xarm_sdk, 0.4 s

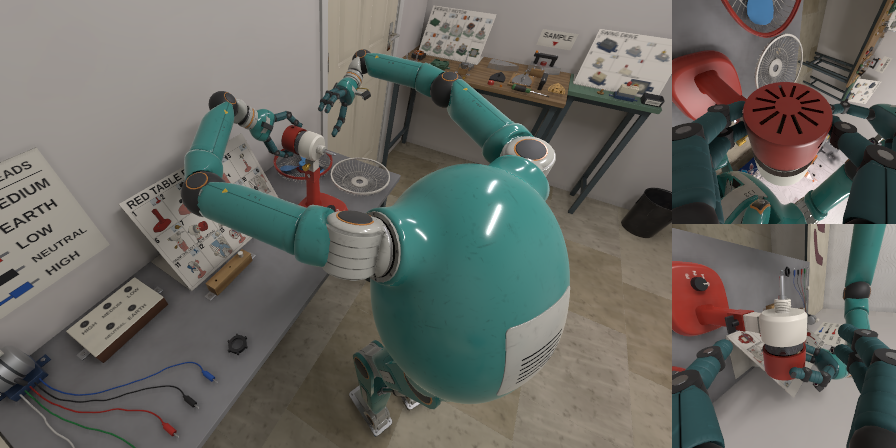R 565 -9 323, -42 76 -49, -24 43 87, 107, tips 0 -63 146, 12 62 147, -12 61 147. L 595 112 275, -1 -78 -63, 30 -60 74, 75, tips 0 49 145, 12 -43 146, -12 -43 147. Base. Camera -226 452 796, 59 -37 -71, -51 -86 2
right.set_servo_cartesian([565.2, -8.6, 323.1, 119.6, -0.2, -151.0])
right.set_gripper_position(724)
right.move_thumb(0.0, -62.7, 145.6)
right.move_index(11.5, 62.1, 146.7)
right.move_middle(-11.5, 61.4, 146.7)
left.set_servo_cartesian([594.5, 111.9, 275.2, 130.4, 14.0, 10.5])
left.set_gripper_position(503)
left.move_thumb(0.0, 49.2, 145.3)
left.move_index(11.5, -42.5, 146.3)
left.move_middle(-11.5, -42.5, 146.6)
base.move(0.0, 0.0, 0.0)

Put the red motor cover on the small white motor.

right.set_servo_cartesian([565.0, -8.7, 323.0, 119.6, -0.1, -151.0])
right.set_gripper_position(727)
right.move_thumb(0.0, -62.8, 145.6)
right.move_index(11.5, 62.4, 146.7)
right.move_middle(-11.5, 61.8, 146.7)
left.set_servo_cartesian([588.3, 108.8, 275.1, 130.3, 14.0, 10.6])
left.set_gripper_position(404)
left.move_thumb(0.0, 20.2, 141.4)
left.move_index(11.5, -18.5, 142.3)
left.move_middle(-11.5, -19.5, 143.5)
